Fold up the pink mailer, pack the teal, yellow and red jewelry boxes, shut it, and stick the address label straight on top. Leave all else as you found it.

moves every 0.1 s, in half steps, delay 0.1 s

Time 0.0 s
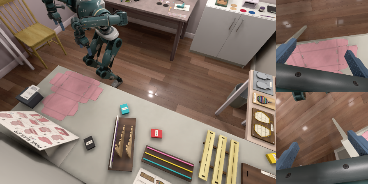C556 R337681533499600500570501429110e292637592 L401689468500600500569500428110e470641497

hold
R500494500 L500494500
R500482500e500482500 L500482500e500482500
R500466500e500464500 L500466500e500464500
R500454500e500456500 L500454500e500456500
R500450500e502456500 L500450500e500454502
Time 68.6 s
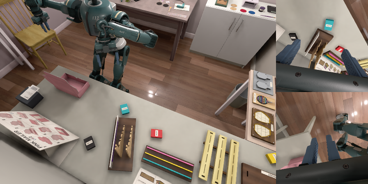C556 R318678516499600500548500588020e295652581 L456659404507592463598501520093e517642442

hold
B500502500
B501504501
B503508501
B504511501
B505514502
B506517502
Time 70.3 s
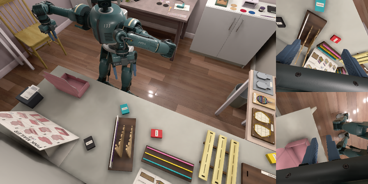C556 R344678486499600500545500589020e321652549 L485659378508592463597501522093e547642416

B513538504
B513539504
B514539504
B514538504
B513537504
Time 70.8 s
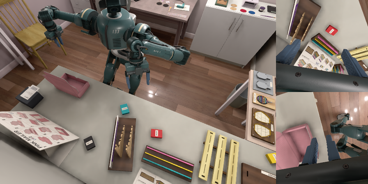C556 R360678468499600500544500590020e336652531 L503659363508592463597501524093e564642401

B512537504
B512536504
B512534504
B512533504
B511531504
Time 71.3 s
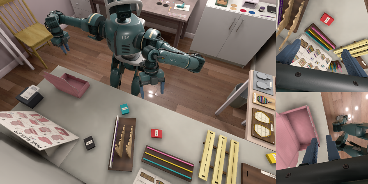C556 R376678452499600500542500591020e350652514 L520659348509592463597501525093e580642388

B510529503
B509526503
B509524503
B508521502
B506519502
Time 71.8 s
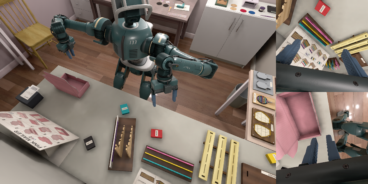C556 R388678439499600500541500591020e361652502 L533659338509592463596501527093e592642379

B505516502
B504512501
B504509501
B502506501
hold
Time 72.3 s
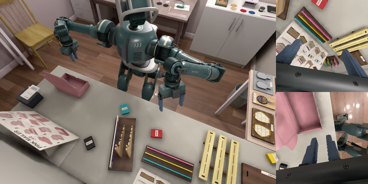C556 R393678434499600500541500591020e365652497 L539659333509592463596501527093e597642375

hold
hold
hold
hold
hold
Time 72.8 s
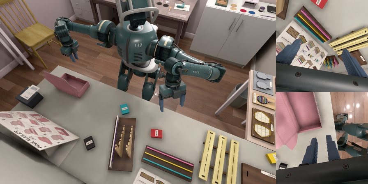C556 R394678433499600500541500591020e366652497 L540659333510592463596501527093e598642375

hold
R524514480500492500540 L512510500500486500500
R550526459500486500540 L526518501500470500500
R567534445500482500540 L533524500500466500500
R572538442500480500540 L533524500500466500500
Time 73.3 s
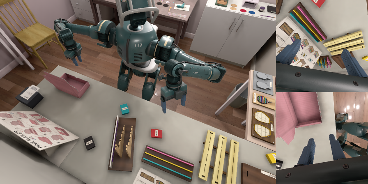C556 R403683426499600500532500595042e363651485 L544662333516592465590501544093e599644376

R574538441500478500540 L532522502500466500500
R574538441500478500540 L530520502500466500500
R574538441500478498534e511500396 L531520500500466500500
R572540440498478498500 L531520500500466500500
R573538438498478500500 L530522502500466500500
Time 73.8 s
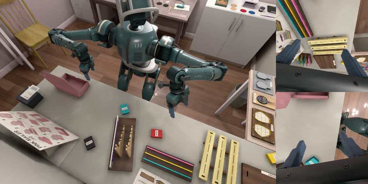C556 R424694410500600500511500599087e366652456 L553668333526593472571501570093e602643379

R575538439500480500500 L530522502500466500500
R574538441500480500500 L533522500500466500500
R572538440498478500500 L528520501500470500500
R572538440498478498500 L516512501500482500500
R574540441498478498500e559512424
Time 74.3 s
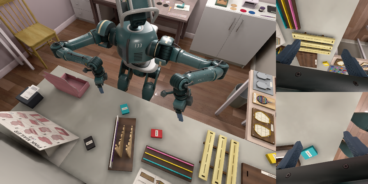C556 R445705394500600500491499600094e379657429 L560674334532593481549501587093e604643382

R573540438498478500500e567512427
R573538438500480500500
R570536442500480498500
R565534447498482500500
R553528455498488500500
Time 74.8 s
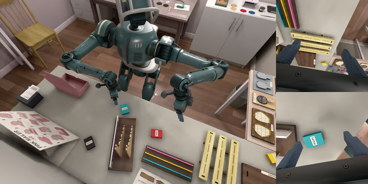C556 R463714379500600501473499596094e394661414 L560674334533593481549501587093e604643382

R541522463
R520512479
R505504493
hold
hold
R512532502500498500500 L502500500
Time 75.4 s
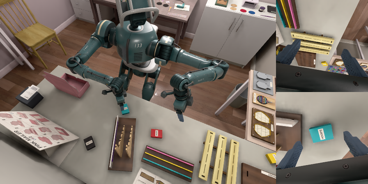C556 R471718373500600500470500595094e404663408 L560674334532593481549501587093e604643382

R526566503500498500497
R526582501
R518580499500500500497e521538498
R510570502e514530501
R504554501498500500497e506522503
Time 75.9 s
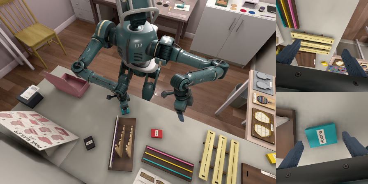C556 R476736374500600501469499595088e410673407 L560674334532593481549501587093e604643382

R500528500
R500508500500500500497
hold
R500500500500500500497
hold
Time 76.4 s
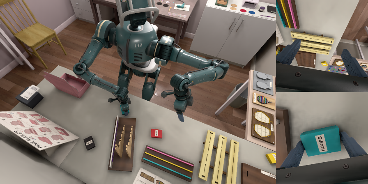C556 R476742374500600500469500595078e410675408 L561674334532593481549501587093e604643382

R498498500500500500497
hold
R500500500500500500497
hold
hold
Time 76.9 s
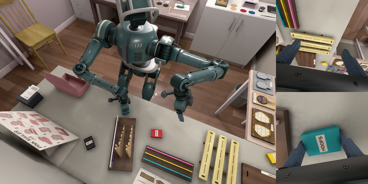C556 R476742374500600500469500595074e410675408 L560674334532593481549501587093e604643382

R500466500 L515516505506512503500
R500430500 L533532510509526506500
R495410503500504500500 L541538512511532508500
R484410509500508500500 L539538511511532506500
R457432524500512500500 L537538511511530506500
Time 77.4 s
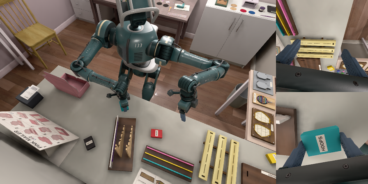C556 R475724374500600500472500596074e406667407 L568681336524595482567497574093e612651391

R432458538500518500500 L537538511513530508500
R418480548500520500500e419486552 L536538513513532508500
R414494549502520500500e420490560 L538536513511532506500
R413500551502520500500 L539536511511530506500
R413502551502520500500 L537538511511530506500
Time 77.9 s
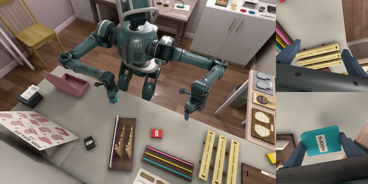C556 R453718387500600500489500599074e386663422 L579691339513598487586496551093e617659402

R413502551500520500500 L537538511511532508500
R413500551500522500500 L539536511511532508500e508528532
R411500551502522500500 L539536511511530506500
R411500551502520500500 L537536511511530506500
R412500549502520500500 L537536511511530506500
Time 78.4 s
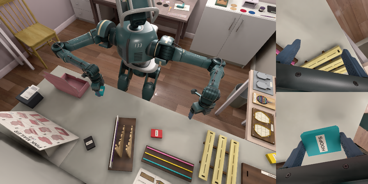C556 R428718400501600500510500600074e369663448 L589702343503600495597498523093e620665411

R412502547500520500500 L533532510511526506500
R410502544500520500500 L519518506506516503500
R409502542502520502500
R407504542502520502500 L500500500
R407504542500520500500 L500500500500500500500
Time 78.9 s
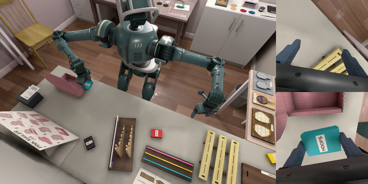C556 R402719412500600500529500596074e363661477 L594706344500600500599500511093e620666413

R409502542500518500500
R409502542500514500500
R409504542500508500500
R411510538
R425534523
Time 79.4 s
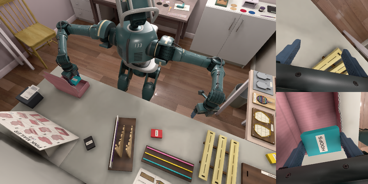C556 R377720424501600500539500592074e366658498 L594706344500600500599500510093e620666413

R444560506
R470574496
R489574494
R498562498
R500546500
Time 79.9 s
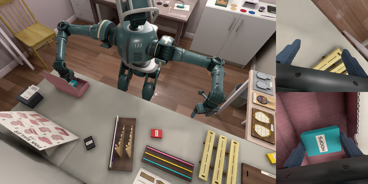C556 R369738424501600500539499592074e365661496 L594706344500600500599500511093e620666413

R500524500
hold
hold
R500504500500500502510
hold
hold
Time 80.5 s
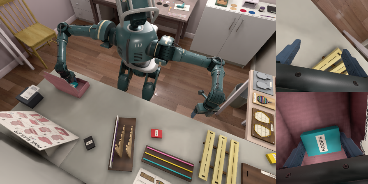C556 R369741424500600500538500592074e365661495 L594706344500600500599500510093e620666413

hold
hold
hold
hold
R502498500
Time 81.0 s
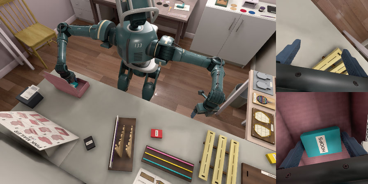C556 R369742424500600500539500592084e365661495 L594706344500600500599500511093e620666413

R502480500
R500448500
R502424502500504500500
R505416507500510498500
R513424508500518498500
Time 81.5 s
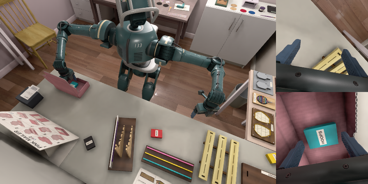C556 R370729424500600500541500591084e366658499 L594706344500600500599500511093e620666413

R528438503500528500500
R540454493500534500509
R550466481500536500500
R556476472502536500500e489498461 Le500500498
R557480468502534500500
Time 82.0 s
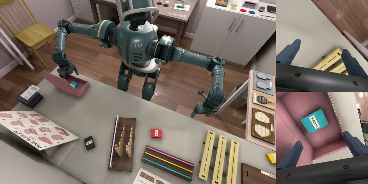C556 R380715422500600500565500576093e365657495 L594706344500600500599500511093e620666413

R557480468500536500500
R558480470500536498500
R557480468500536498500
R557480468500536500500
R557480468500536500500
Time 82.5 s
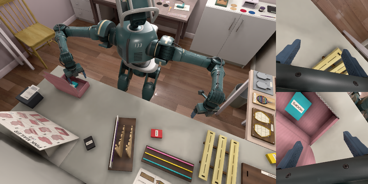C556 R395709414500600500587500550093e363658480 L594706344500600500599500511093e620666413

R557480468500536500500e498492436
R557480468500536500500e500488435
R557480468500536500500
R557480468500536500500
R557480468500536500500
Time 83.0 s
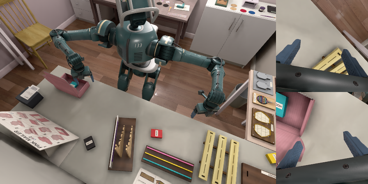C556 R411704405499600500598501518093e364655461 L594706344500600500599500511093e620666413

R555482469500534498500
R550482473498530498500
R536486480498522500500
R516494493500510500500
hold
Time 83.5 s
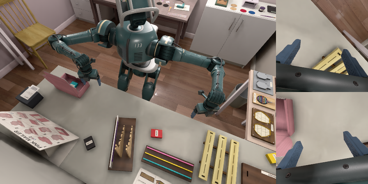C556 R424699399500600500600500491093e368654448 L594706344500600500599500511093e620666413

R500502500
R500500500500500500500
R500500500
hold
B500502500
B500505500
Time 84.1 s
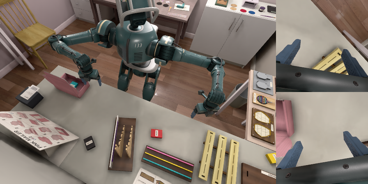C556 R424699399500600500600500491093e368654448 L594706344500600500599500511093e620666413

B500509500
B500511500
B500513500
B500516500
B499519501
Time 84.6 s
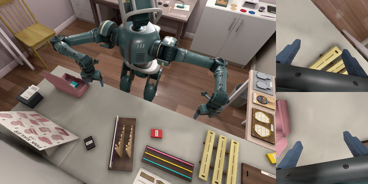C556 R429699396500600500600500491093e374654446 L599706342500600500599500511093e626666410

B499521501
B500523500
B500525500
B500527500
B499529500
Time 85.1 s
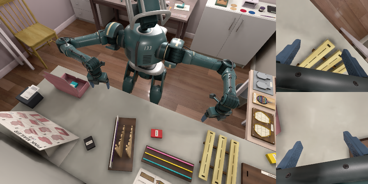C556 R441700391500600500600500491093e386654440 L611706337500600500599500511093e639666405

B499531501
B500533501
B500534500
B499535500
B499537501
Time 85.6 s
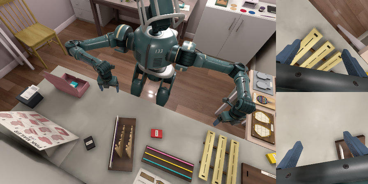C556 R458700384500600500600500491093e404654433 L628706330500600500599500511093e656666398

B500538501
B500538500
B499538500
B499539501
B499539501
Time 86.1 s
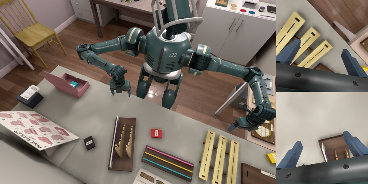C556 R477699376500600500600500491093e423654425 L648706322500600500599500511093e676666391

B500539501
B500539500
B499538500
B499537500
B500537501
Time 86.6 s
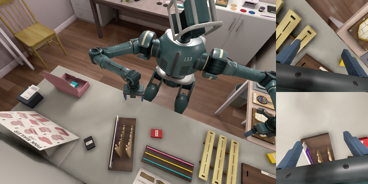C556 R498699368500600500600500491093e443654416 L668706314500600500599500511093e695666383

B500536501
B499535501
B499533500
B500532500
B500530500
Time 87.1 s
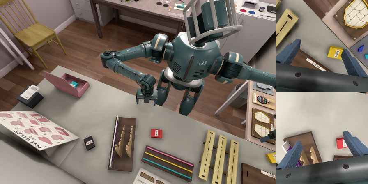C556 R516699360500600500600500492093e461654409 L686706307500600500599500511093e713666376

B499528501
B499526501
B500524500
B500522500
B500519500
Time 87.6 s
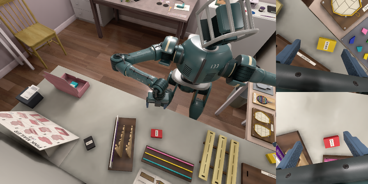C556 R530699355500600500600500492093e474654403 L700706302500600500599500512093e726666370

B500517500
B500515500
B500512500
B499509500
B499506501
